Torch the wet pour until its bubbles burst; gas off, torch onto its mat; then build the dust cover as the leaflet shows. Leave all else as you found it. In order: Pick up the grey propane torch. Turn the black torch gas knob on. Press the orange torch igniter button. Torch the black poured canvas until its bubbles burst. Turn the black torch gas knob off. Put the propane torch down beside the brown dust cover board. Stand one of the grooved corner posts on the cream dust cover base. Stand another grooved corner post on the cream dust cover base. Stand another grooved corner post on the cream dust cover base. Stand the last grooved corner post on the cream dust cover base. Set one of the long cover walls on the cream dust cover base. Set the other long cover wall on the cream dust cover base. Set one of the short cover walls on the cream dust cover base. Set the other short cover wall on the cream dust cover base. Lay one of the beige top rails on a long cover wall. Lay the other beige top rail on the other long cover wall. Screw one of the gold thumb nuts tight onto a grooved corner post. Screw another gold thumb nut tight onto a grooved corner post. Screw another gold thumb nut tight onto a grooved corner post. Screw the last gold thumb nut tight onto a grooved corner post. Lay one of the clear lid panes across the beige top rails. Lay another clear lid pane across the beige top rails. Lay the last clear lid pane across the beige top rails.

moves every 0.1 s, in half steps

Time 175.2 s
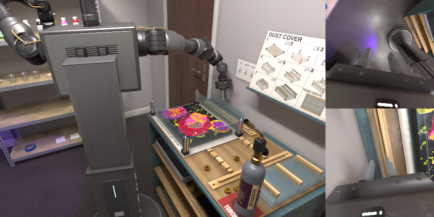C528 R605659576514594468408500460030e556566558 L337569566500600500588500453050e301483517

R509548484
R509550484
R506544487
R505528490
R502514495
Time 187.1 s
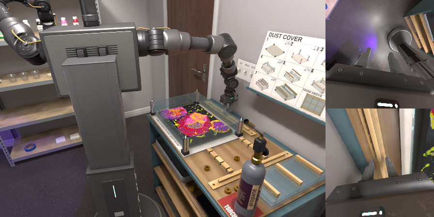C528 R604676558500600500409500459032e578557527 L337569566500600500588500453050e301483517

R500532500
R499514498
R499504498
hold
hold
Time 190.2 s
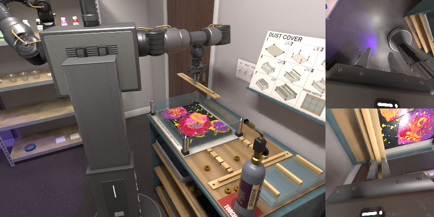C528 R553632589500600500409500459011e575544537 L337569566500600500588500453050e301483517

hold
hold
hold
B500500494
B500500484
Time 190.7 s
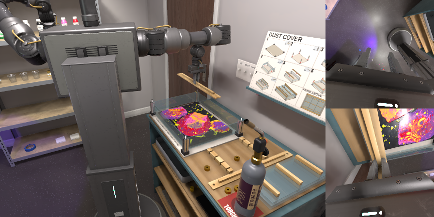C528 R554632588500600500408500460011e575544536 L338569567500600500588500452050e302483517

B500500472
R504500499 L504498501 B500500461
R506500498 B500500451
L504500501 B500500443
R501498497 B500500436
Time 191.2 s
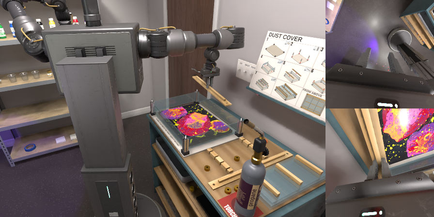C528 R574632564500600500403500477011e584544512 L358569582500600500578500437050e311483537

B500500430
R499498496 B500500425
B500500422
R501500497 L502498499 B500500422
B500500424
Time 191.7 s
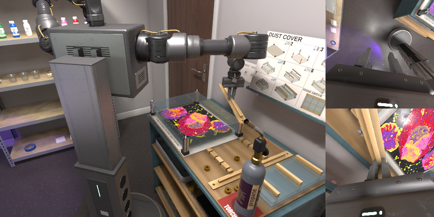C528 R596632518500600500400500506011e591544466 L394569597500600500557500418050e336483567

B500500427
B500500430
L496500499 B500500436
B500500445
R499498503 B500500454
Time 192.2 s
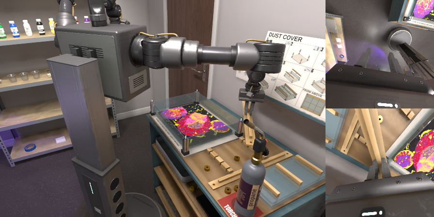C528 R604632476500600500405500530011e586544425 L427569601500600500535500406050e365483587

L496500501 B500500463
B500500473
R497498503 B500500485
R498498505 L494502502
hold
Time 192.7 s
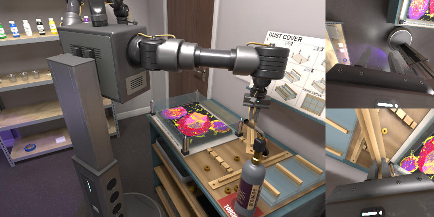C528 R604632464500600500407500536011e581544412 L436569601500600500529500404050e376483592

L496500501
hold
hold
hold
R499500503500498500500
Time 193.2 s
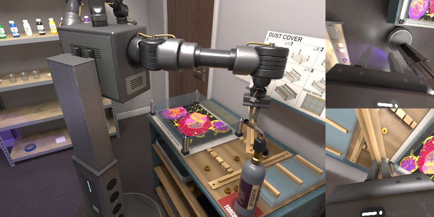C528 R604632465500600500407500536011e582544412 L435569601500600500529500404050e375483592

R496498512500494500500
R490498533500484500500
R486498558500474500500
R481498587500464500500e519490574
R475500608500458500500e520482597
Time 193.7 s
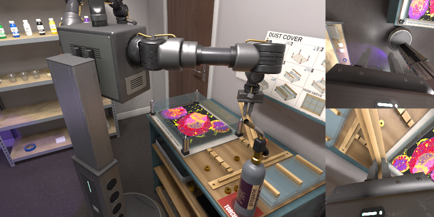C528 R601632479500600500401500515011e584544422 L435569601500600500529500404050e375483592

R472504622500460500500e516480615 Le502500499
R469508627500466500500e508488622
R468510629500468500500
R467512627500470500500
R469516627502472499500
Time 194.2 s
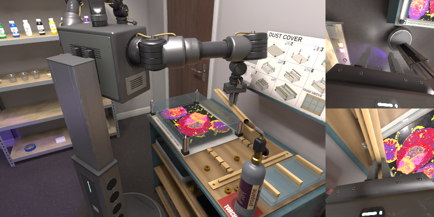C528 R592635512500600499401500484011e585542454 L435569602500600500529500404050e375483592

R471516626502474499500
R469516625500474500500
R469516625499474498500
R471524613501478497500e446514615
R476532597502484499500
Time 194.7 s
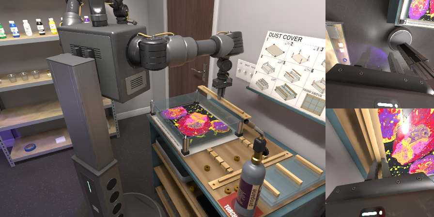C528 R585641544500600499407500462011e574546487 L435569602500600500529500404050e375483592

R484532571502490499500
R489530548
R496520525
R499510509
hold
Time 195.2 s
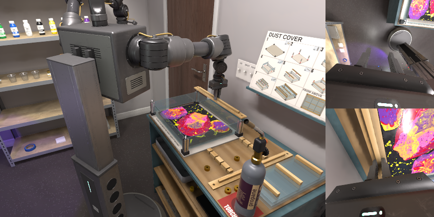C528 R583646553500600500409500459011e565552500 L435569602500600500529500404050e375483592

hold
hold
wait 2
R498502501
R498506501
R500508500500498500500
